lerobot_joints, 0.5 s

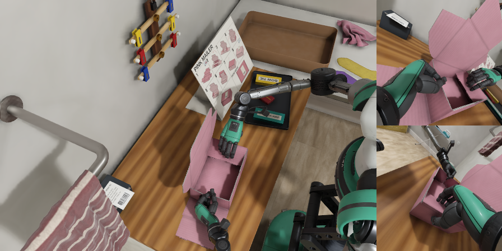R joints 55 44 -61 88 104 -63 -64, 475 -91 68, 0 18 -98, -1 98 18, 44, tips 15 16 124, 21 74 125, 4 76 125, -12 73 122, -27 74 109. L joints 10 41 -27 92 128 -30 -14, 491 115 62, 2 -97 -25, -100 -1 -4, 0, tips 29 -49 120, 18 -46 123, 7 -44 72, -10 -40 64, -21 -39 58. Torso joints 293. Base. Camera 323 652 1195, 26 -56 -79, -93 -38 -4
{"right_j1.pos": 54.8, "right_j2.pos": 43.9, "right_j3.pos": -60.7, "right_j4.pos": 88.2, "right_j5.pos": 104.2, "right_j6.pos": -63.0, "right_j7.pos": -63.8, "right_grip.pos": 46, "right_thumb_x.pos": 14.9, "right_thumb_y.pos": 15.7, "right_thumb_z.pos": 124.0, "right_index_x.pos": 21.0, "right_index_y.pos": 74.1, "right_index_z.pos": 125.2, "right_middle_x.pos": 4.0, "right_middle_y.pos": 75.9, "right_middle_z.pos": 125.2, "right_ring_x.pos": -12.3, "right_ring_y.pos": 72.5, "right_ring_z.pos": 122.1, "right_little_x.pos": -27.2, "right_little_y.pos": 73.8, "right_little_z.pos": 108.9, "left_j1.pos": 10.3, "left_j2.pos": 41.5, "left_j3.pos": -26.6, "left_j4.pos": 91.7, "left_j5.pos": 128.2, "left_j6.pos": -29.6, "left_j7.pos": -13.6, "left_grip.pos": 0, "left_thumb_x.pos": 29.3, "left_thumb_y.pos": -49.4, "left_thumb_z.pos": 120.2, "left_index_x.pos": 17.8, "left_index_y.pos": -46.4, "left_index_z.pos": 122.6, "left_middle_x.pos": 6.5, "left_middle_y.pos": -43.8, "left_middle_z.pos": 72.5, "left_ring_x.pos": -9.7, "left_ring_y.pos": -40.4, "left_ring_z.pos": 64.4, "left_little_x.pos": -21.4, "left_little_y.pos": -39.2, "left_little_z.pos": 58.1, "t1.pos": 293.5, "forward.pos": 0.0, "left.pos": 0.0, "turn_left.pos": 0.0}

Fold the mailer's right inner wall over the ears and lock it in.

{"right_j1.pos": 62.4, "right_j2.pos": 39.7, "right_j3.pos": -69.5, "right_j4.pos": 87.8, "right_j5.pos": 92.1, "right_j6.pos": -66.8, "right_j7.pos": -52.3, "right_grip.pos": 32, "right_thumb_x.pos": 15.3, "right_thumb_y.pos": 18.4, "right_thumb_z.pos": 124.0, "right_index_x.pos": 21.0, "right_index_y.pos": 76.0, "right_index_z.pos": 125.2, "right_middle_x.pos": 4.0, "right_middle_y.pos": 76.8, "right_middle_z.pos": 125.1, "right_ring_x.pos": -12.3, "right_ring_y.pos": 72.4, "right_ring_z.pos": 122.1, "right_little_x.pos": -27.3, "right_little_y.pos": 73.6, "right_little_z.pos": 108.9, "left_j1.pos": 10.1, "left_j2.pos": 39.9, "left_j3.pos": -26.5, "left_j4.pos": 89.3, "left_j5.pos": 128.5, "left_j6.pos": -31.0, "left_j7.pos": -15.2, "left_grip.pos": 0, "left_thumb_x.pos": 15.3, "left_thumb_y.pos": -37.7, "left_thumb_z.pos": 124.0, "left_index_x.pos": 15.9, "left_index_y.pos": -56.2, "left_index_z.pos": 125.6, "left_middle_x.pos": 6.6, "left_middle_y.pos": -44.0, "left_middle_z.pos": 72.0, "left_ring_x.pos": -9.8, "left_ring_y.pos": -40.5, "left_ring_z.pos": 64.6, "left_little_x.pos": -21.4, "left_little_y.pos": -39.2, "left_little_z.pos": 59.1, "t1.pos": 293.4, "forward.pos": -0.1, "left.pos": 0.0, "turn_left.pos": 0.0}
